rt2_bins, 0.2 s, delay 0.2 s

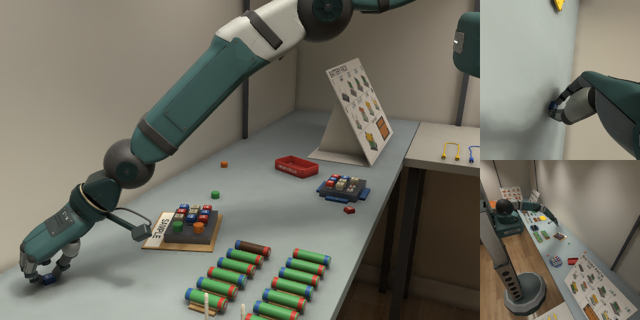R 706 371 16, 44 -22 -87, 44 90 0, 4, tips 15 33 125, 15 62 125, 6 44 73. Base. Camera 163 833 426, 39 -87 -31, -91 -41 1

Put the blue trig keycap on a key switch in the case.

0 127 128 140 128 128 128 255 128 128 128 128 128 128 128 128 128 128 128 128
